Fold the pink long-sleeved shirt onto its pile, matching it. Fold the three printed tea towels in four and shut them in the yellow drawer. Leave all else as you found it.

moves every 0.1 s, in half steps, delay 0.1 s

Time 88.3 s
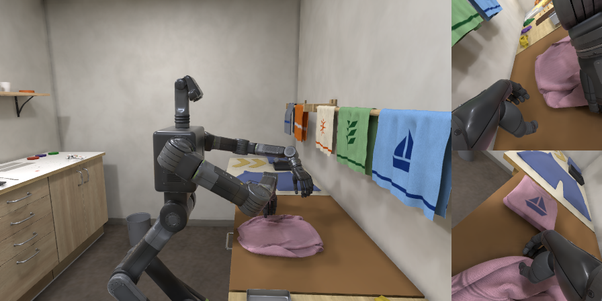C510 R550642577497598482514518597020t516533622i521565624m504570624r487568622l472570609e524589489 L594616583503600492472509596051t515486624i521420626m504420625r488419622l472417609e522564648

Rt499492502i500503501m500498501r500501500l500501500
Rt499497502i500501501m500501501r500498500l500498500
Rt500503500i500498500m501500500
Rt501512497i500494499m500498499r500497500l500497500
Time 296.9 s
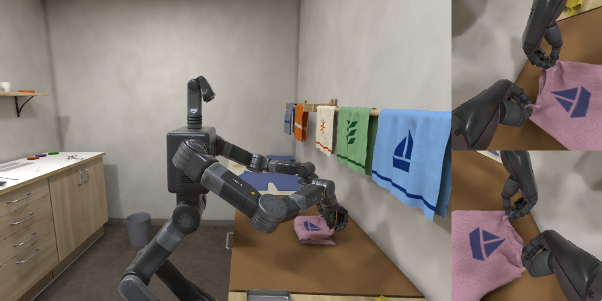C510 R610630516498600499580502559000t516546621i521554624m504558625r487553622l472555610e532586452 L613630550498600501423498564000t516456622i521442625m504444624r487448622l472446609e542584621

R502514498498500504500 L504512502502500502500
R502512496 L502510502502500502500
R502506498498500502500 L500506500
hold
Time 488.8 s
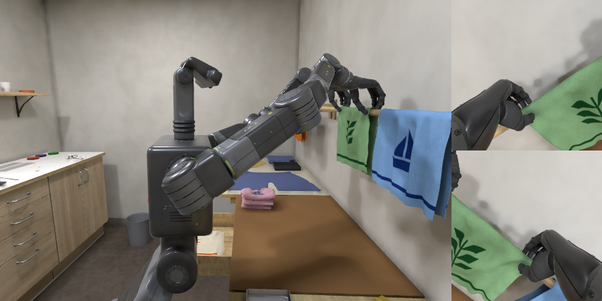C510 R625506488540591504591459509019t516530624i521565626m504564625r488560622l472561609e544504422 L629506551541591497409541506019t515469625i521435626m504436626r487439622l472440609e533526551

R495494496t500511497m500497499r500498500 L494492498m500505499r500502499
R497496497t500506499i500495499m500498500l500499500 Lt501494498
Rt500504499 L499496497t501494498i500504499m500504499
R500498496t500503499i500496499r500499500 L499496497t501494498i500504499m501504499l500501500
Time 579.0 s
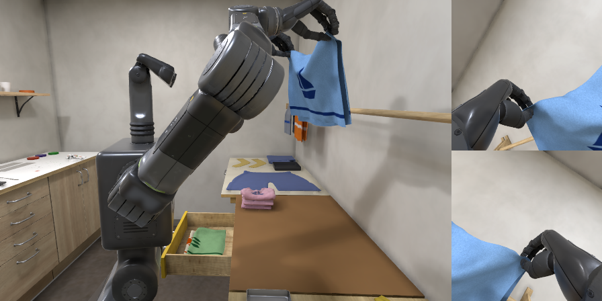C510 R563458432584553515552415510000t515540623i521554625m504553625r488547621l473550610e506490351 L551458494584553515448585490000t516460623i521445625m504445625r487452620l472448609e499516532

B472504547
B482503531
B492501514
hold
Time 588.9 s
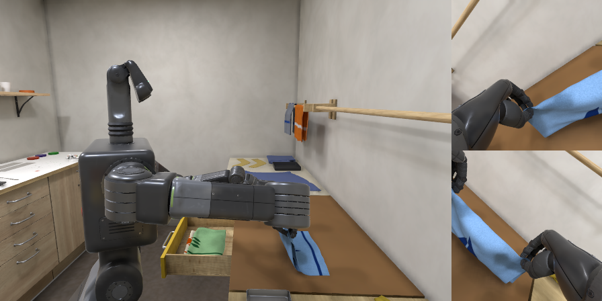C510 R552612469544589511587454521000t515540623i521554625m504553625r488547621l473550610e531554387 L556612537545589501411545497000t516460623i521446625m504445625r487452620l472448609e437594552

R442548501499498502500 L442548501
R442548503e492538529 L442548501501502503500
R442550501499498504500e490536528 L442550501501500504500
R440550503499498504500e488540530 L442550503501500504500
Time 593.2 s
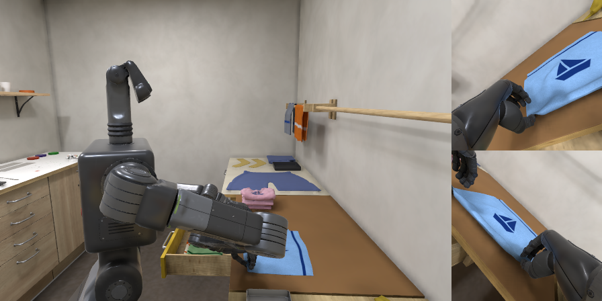C510 R518641471536593511589463526000t515540623i521554625m504553625r488547621l473550610e524578401 L521637538531595501405531496027t515474624i521432625m504432625r487432621l473430609e406595556

L498470499499494515500m500497500r500497500l500497500
L509482499500490513500t500504500i500497500m500496500r500497500l500496500
L518492502500488513500i500497500r500497500
L533498503498486512500t501503500i500496500m500497500r500497500l500497500
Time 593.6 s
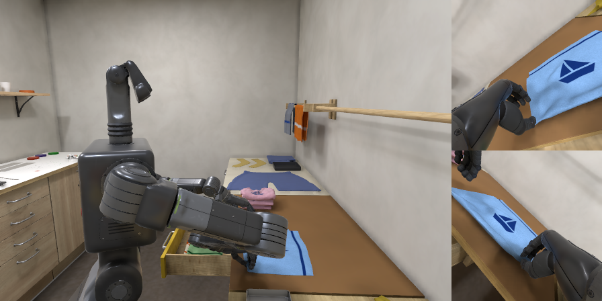C510 R518641471536593511589463526000t515540623i521554625m504553625r488547621l473550610e524578401 L521632539523597502403523490034t514478624i521429625m504428625r487428621l473426609e410593558

L544496507498484512500t501503500m500497500r500497500l500497500
L557496507496484511500t500504500i500496500m500496500r500497500l500496500
L564496509498484512500
L570496511498486512500t500504500i500497500m500497500r500497500l500497500
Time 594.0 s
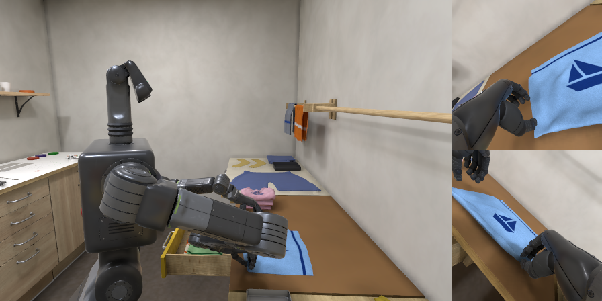C510 R518641471536593511589463526000t515540623i521554625m504553625r488547621l473550610e524578401 L529632540515599502403515480042t515482624i521425625m504424625r487424621l473422609e421596555

L570496511499486510500i500498500m500498500r500497500
L568496511499486510500t500503500i500497500m500497500r500496500l500497500
R499498497 L563496507499484510500
L553496505499484510500t500503500i500496500m500496500r500497500l500496500
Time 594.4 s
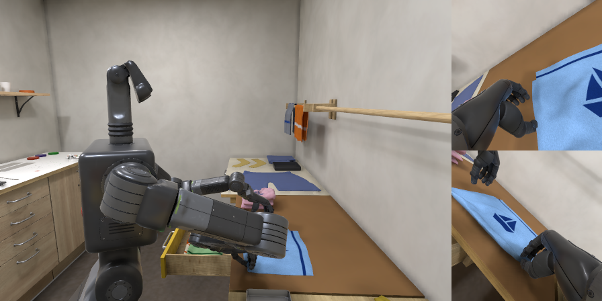C510 R518641471536593511589463526000t515540623i521554625m504553625r488547621l473550610e524578401 L543632543507600501405507471049t515485624i521421625m504421625r487420621l473419609e437598549

L542496502499486510500i500498500m500498500l500498500
L530498500500490506500t500503500i500498500m500498500r500498500l500498500
L522502497i500498500m500499500r500498500l500499500
L518508498
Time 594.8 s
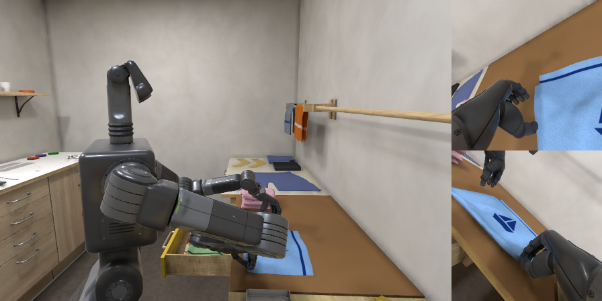C510 R518641471536593511589463526000t515540623i521554625m504553625r488547621l473550610e524578401 L550632543501600500407501463054t515488624i521419625m504418625r487418621l473416609e449596545

L516510497t500501500m500499500l500499500
L514514496500500500500e513496494
L512520496t500501500m500499500r500499500
L508520496
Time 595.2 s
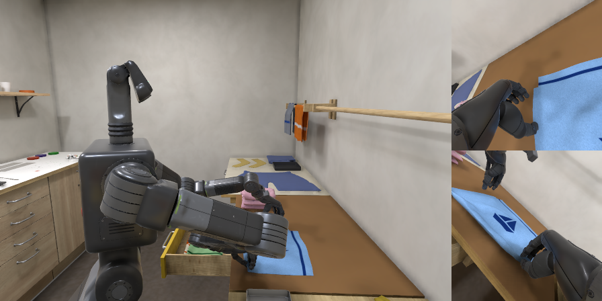C510 R518641471536593511589463526000t515540623i521554625m504553625r488547621l473550610e524578401 L553635543501600500407501463057t515489624i521417625m504417625r487417621l473414609e452596543

L505520498
L501512498
hold
hold
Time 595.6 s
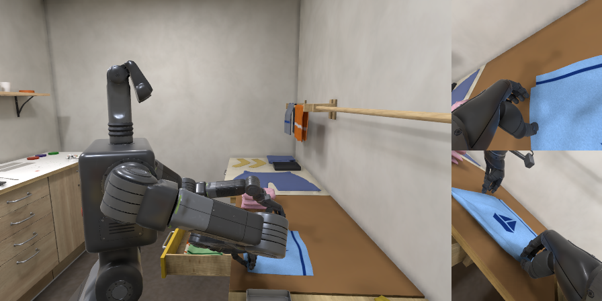C510 R518641471536593511589463526000t515540623i521554625m504553625r488547621l473550610e524578401 L554639543500600500407500463057t515489624i521417625m504417625r487416621l473414609e453596541

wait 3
L499504497
L499508496
L500514494500498500500
L500514494
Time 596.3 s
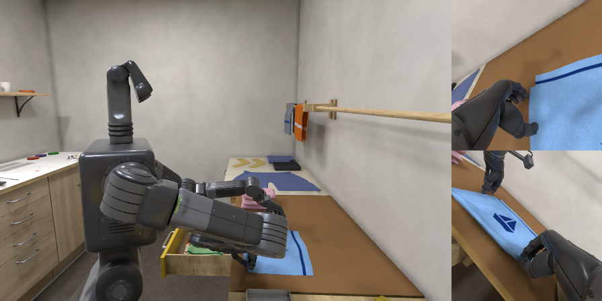C510 R518641471536593511589463526000t515540623i521554625m504553625r488547621l473550610e524578401 L554640543501600500407501463057t515489624i521417625m504417625r487416621l473414609e453597541

L498514493
L498512493500498500500
hold
hold
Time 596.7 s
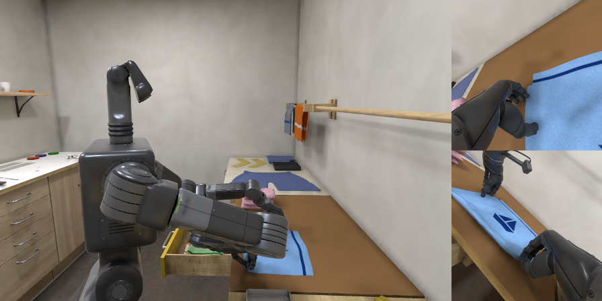C510 R518641471536593511589463526000t515540623i521554625m504553625r488547621l473550610e524578401 L554643542501600500408501462057t514489624i521417625m504417625r487416621l473414609e453598540

hold
L498502499500504500500t502502500i500498500m500498500r500499500l500499500
L496502499501508498500t502503500r500498500l500498500
L494502500501510498500t503504501i500496500m500497500r500497500l500500501
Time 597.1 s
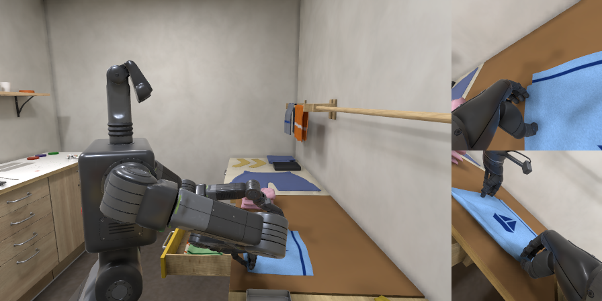C510 R518641471536593511589463526000t515540623i521554625m504553625r488547621l473550610e524578401 L555643542500600500407500463059t514490624i521416625m504416625r487416621l473413609e453598540

L492502499500510500500t502504501i500498500r500498500l500498500
L491502501500510500500t501506501i500497500m500497500r500497500l500499500
L493502502502510501500t500506500l500497499
L493502502502508501500t500508499i500497500m500497500r500497500l500497499
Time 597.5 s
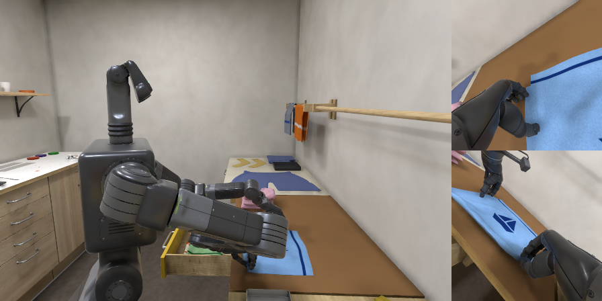C510 R518641471536593511589463526000t515540623i521554625m504553625r488547621l473550610e524578401 L554643542501600500405501469065t516493625i521413625m504413625r487412621l473411609e452597541

L493504502500508500500t499508499i500497500m500497500r500497500l500496499
L491502501500508500500t499507499i500497500m500497500r500497500
L491502501501508498500t499506500i500497500m500497500r500497500l500498499
L491500501501508498500t499505500m500497500l500498499
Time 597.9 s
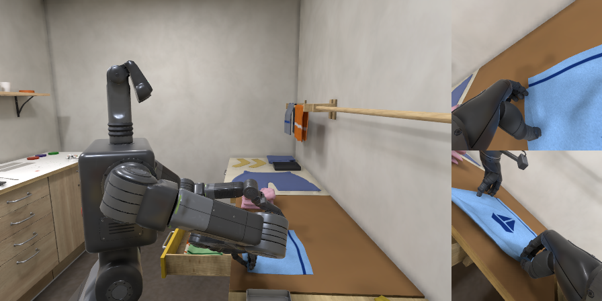C510 R518641471536593511589463526000t515540623i521554625m504553625r488547621l473550610e524578401 L553643543500600500404500474075t516500624i521409625m504410625r487409621l473407608e451597542

L493500502500508500500t499505500i500497500m500497500r500497500l500497499
L493502502500508500500
L494500500502506501500t499503499i500496500m500497500r500496500l500498499
L492500499500506500500
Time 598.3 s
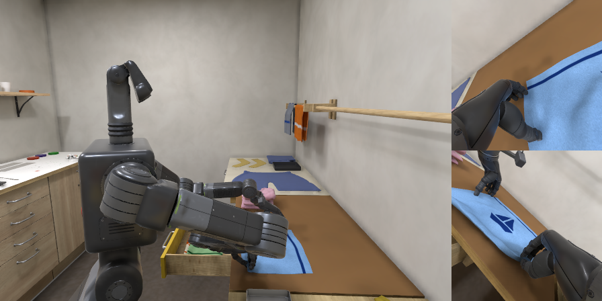C510 R518641471536593511589463526000t515540623i521554625m504553625r488547621l473550610e524578401 L552643543501600500402501478083t516505624i521407625m504406625r487406621l473404607e450597543

L491500501500506500500t498503500i500496500m500496500r500497500l499497499
L493500502501506498500l499496498
L494500500501506498500i500497500r500498500
L494500500500506500500t499502500m500498500r501497500l500496498
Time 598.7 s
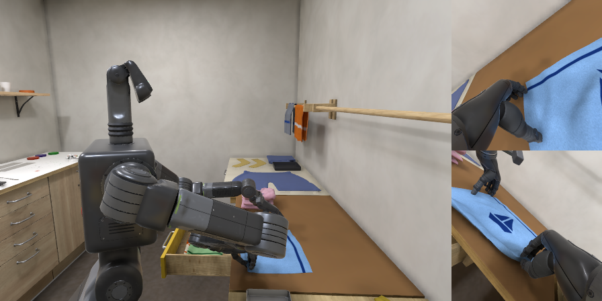C510 R518641471536593511589463526000t515540623i521554625m504553625r488547621l473550610e524578401 L551643543501600500402501482090t515507624i521402625m504402625r487402622l473404606e449596544

L494500500500506500500
Lr500499500l499496498
Lt499500500
Lt500499500i500501500m500501500r500502500l499500500
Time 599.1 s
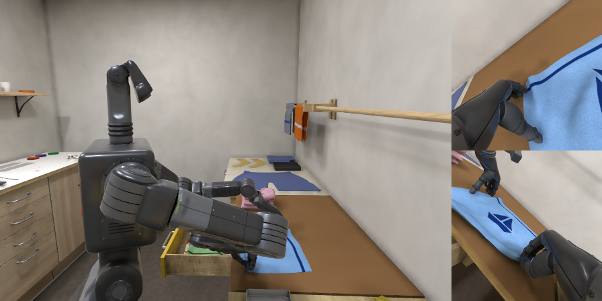C510 R518641471536593511589463526000t515540623i521554625m504553625r488547621l473550610e524578401 L550643543501600500401501485092t515508624i521401625m504401625r487400622l473402606e448596545

Lt500494501i500503500m500502500r500506500l500503501
Lt500489502i500506501m500503500r500506500
Lt500489502i500506501m500504500r500505500l500502501
Lt500493501i500503500r500503500
Lt500497500l499499500
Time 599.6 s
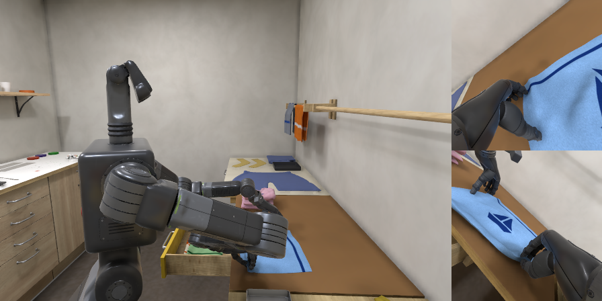C510 R518641471536593511589463526000t515540623i521554625m504553625r488547621l473550610e524578401 L550643544501600500401500485083t515503625i521406626m504404625r487406622l474408608e448596545

Lr500502500
Lt500499500r500503500l500501501
Lm500501500l500502501
L498498499
L498488499t500499500i500499500m500499500r500498500l499498499
L500474500t501500500i500497500m500498500r500494500l499495498
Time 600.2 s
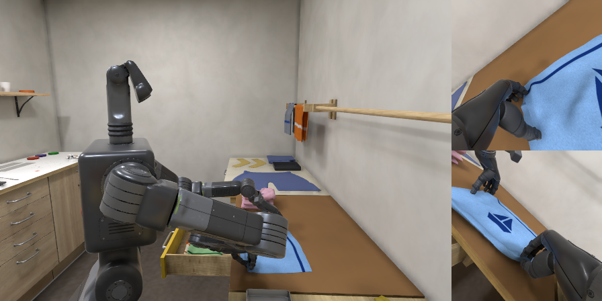C510 R518641471536593511589463526000t515540623i521554625m504553625r488547621l473550610e524578401 L550643544500600500401500485081t515503625i521407626m504406625r488410622l473409609e448596545

L500466500t500501500i500497500m500497500r500492500l499493497
L500462500t500499500i499500500m500501500r500497500l500497499
L497466501501496498500t500498500i500502500r500505500l500503501
L496468501501492496500t500492501i500505500m500504500l501505502
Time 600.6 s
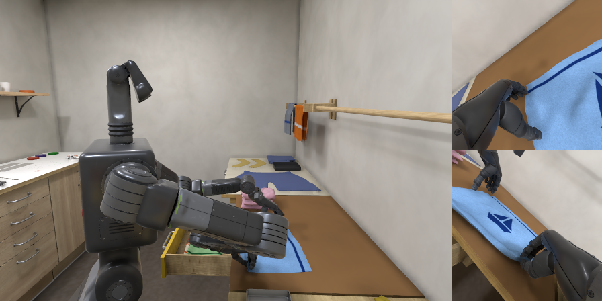C510 R518641471536593511589463526000t515540623i521554625m504553625r488547621l473550610e524578401 L550638544501600500401501485084t515503625i521404626m504404625r488404622l472403606e448595546

L493472502502490494500t500498499i500503500r500502500l500501500
L492474499502490494500t500500499i500501500m500501500r500502500l500502501
L489474501501490496500t500496500i500503500m500503500r500501500
L485476499501490496500t500498500i500504500m500505500r500504500l500504502
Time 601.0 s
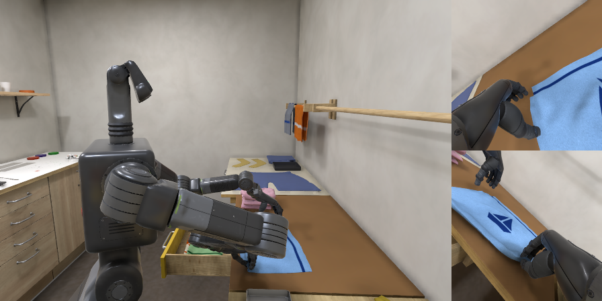C510 R518641471536593511589463526000t515540623i521554625m504553625r488547621l473550610e524578401 L549633545504600501402504479076t515499624i521408626m504408625r488409622l472407608e446595548

L485476501501490496500t500495500i500504500m500505500
L483480501501490496500i500504500m500505500r500505500l500505501
L482480502501490496500t500497500i500504500m500504500l500503500
L481484500501490496500t499500500i500499500m500501500
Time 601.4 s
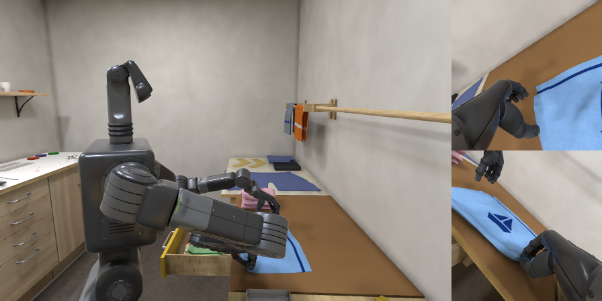C510 R518641471536593511589463526000t515540623i521554625m504553625r488547621l473550610e524578401 L547629545506600502404507473066t515494625i521412626m504413625r488413622l472412609e444595549

Lt500494500i500502500m500501500
L494494498t500498500m500501500
Lt500497500i500502500
Lt500492500i500505500m500504500
